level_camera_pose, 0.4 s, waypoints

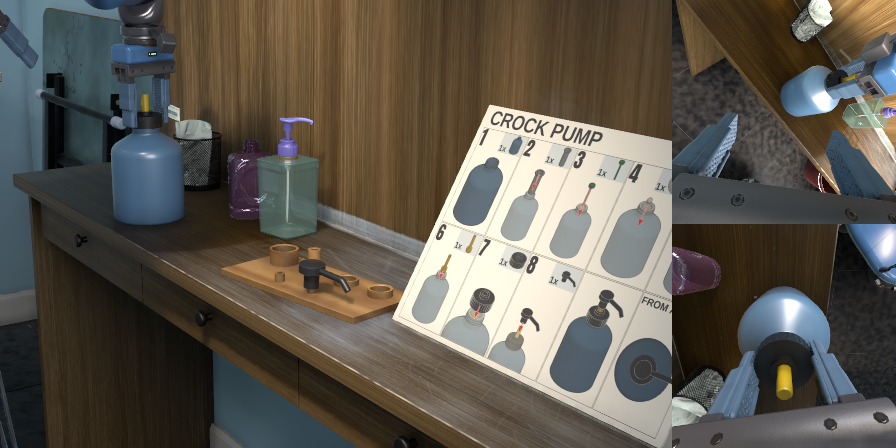R -316 309 1762, 0 100 0, -69 0 -72, 53. L -520 219 1678, 49 76 42, 87 -39 -30, 94. Base. Camera 483, 0 27 96, 100 -1 0
R421577690500600500431500428053 L370555669549576542587461470094 B500500500

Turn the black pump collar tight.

R421579690500600500400500493043
